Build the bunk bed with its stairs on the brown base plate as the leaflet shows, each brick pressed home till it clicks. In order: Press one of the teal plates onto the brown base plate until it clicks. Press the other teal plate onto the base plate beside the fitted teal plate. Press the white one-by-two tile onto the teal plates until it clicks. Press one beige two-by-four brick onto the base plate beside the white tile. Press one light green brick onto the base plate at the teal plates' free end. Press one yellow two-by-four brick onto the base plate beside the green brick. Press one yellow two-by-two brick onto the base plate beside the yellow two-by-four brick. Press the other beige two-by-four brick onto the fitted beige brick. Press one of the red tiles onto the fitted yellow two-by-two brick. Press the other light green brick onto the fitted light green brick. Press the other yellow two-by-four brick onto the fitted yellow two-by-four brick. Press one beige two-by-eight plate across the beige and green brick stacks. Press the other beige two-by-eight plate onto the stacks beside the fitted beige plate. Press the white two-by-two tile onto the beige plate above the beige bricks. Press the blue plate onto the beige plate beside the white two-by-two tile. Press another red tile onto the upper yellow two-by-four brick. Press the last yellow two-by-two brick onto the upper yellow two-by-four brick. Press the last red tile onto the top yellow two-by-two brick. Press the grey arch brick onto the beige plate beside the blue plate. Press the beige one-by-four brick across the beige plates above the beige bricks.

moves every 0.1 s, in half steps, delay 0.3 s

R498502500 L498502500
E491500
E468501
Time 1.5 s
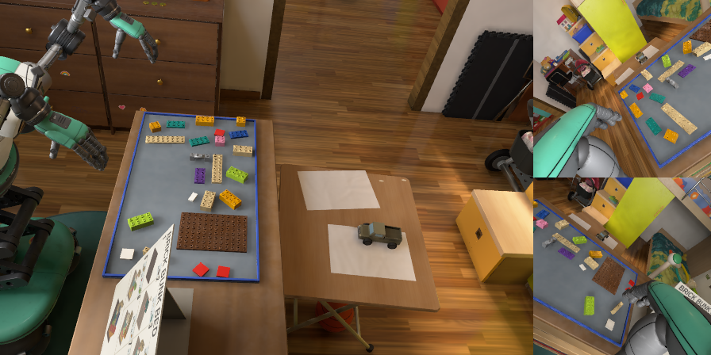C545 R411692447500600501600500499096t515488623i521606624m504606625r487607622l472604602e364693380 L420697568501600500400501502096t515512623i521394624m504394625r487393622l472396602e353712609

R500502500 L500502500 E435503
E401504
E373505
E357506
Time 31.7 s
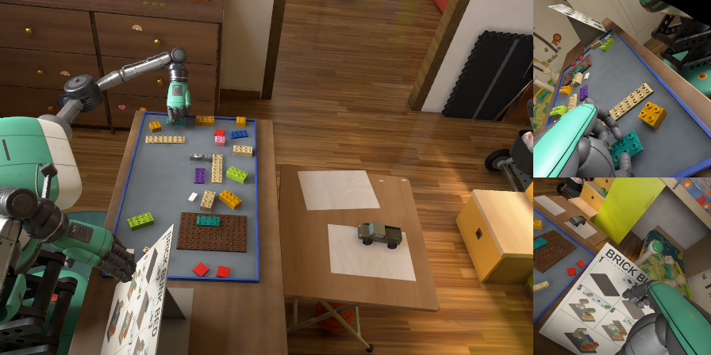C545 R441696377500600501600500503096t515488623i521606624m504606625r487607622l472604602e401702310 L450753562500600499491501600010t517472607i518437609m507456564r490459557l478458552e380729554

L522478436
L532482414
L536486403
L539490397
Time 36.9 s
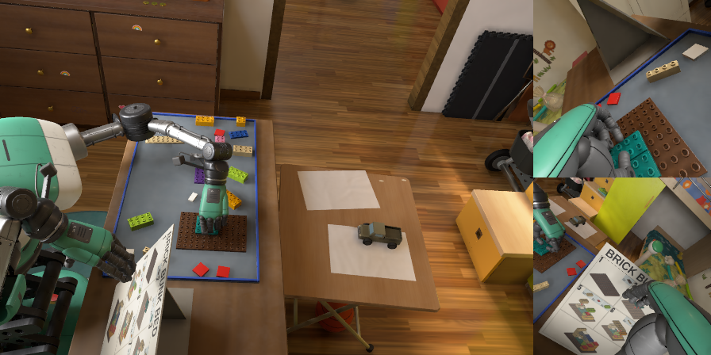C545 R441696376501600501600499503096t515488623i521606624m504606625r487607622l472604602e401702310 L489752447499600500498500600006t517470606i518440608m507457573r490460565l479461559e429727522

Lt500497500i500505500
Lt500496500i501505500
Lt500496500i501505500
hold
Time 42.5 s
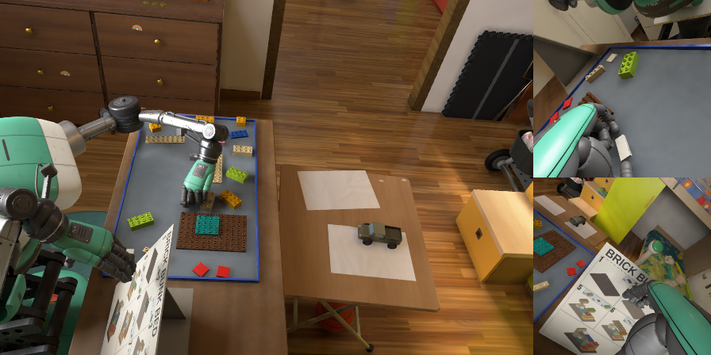C545 R441696377500600501600500503096t515488623i521606624m504606625r487607622l472604602e401702310 L476759478500600500537500593026t516482607i516425607m507457574r490460566l479461559e417732536

Lt500499500i500505500
Lt500497500i500505500
Lt500496500i500505500
Lt500499499i500502499
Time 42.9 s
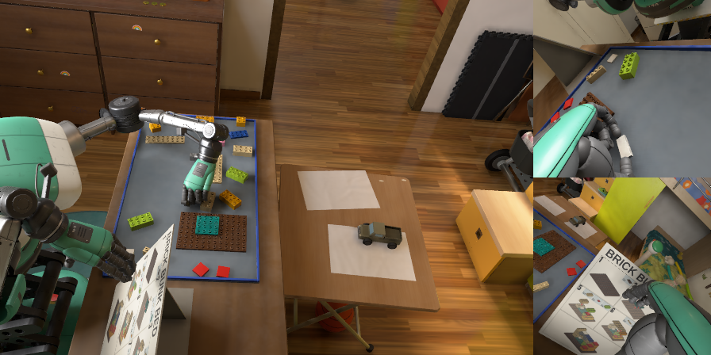C545 R441696377500600501600500503096t515488623i521606624m504606625r487607622l472604602e401702310 L476758478500600500537500593018t517477606i517431608m507457574r490460566l479461559e417732536

Lt500497498i501504497m500500498r500500498l500500499
Lt500496498m500500497r500500497l500500498
Lt500495499i501506498m500500497l501500497
Lt500495498i501508497m500500497r500500497
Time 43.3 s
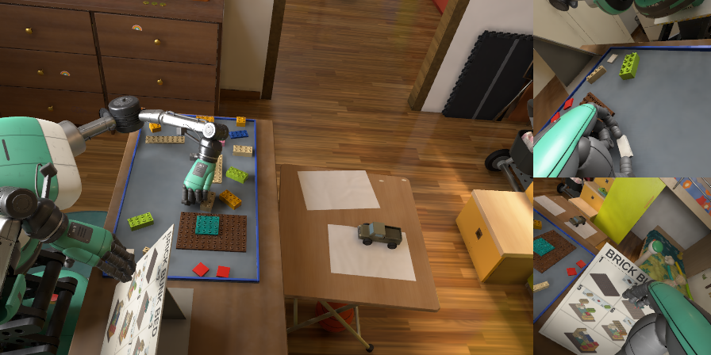C545 R441696377500600501600499503096t515488623i521606624m504606625r487607622l472604602e401702310 L476758478500600500537500593016t517476607i517434609m507457574r490460566l479461559e417732536

Lt500494498m500500497r500500497l501499497
hold
L500498500t501493497i502510496m500500497r500500497l500500498
L500494500t501492497m500500497l500500498
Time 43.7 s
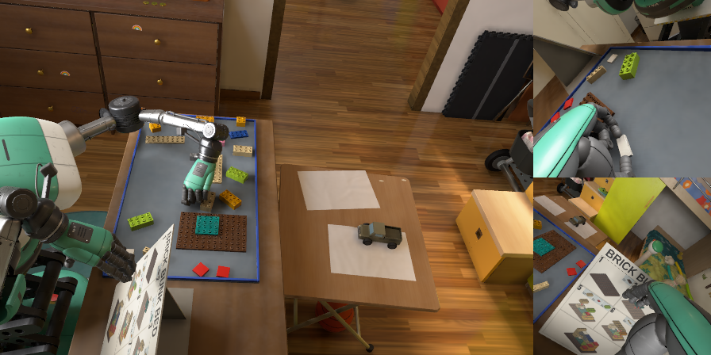C545 R441696377500600501600500503096t515488623i521606624m504606625r487607622l472604602e401702310 L476758478500600500537500593015t517475607i517433608m507457571r491460563l479461557e417732536

L500484500
L497480501t500491496i502511496m500500497r499499498l500499498
L497486501
hold
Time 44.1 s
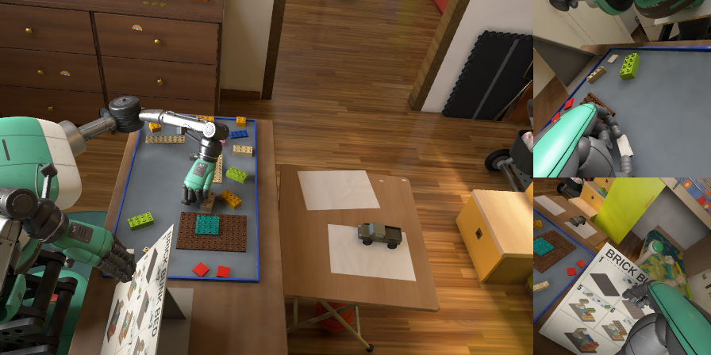C545 R441696377500600501600500503096t515488623i521606624m504606625r487607622l472604602e401702310 L476758478500600500537500593015t518475607i518434608m507457567r491460559l479461554e417731536

L500502500m500499498r500499499l500499499
hold
L501500498
L501488494500498500500m500499500r500499499e505484496
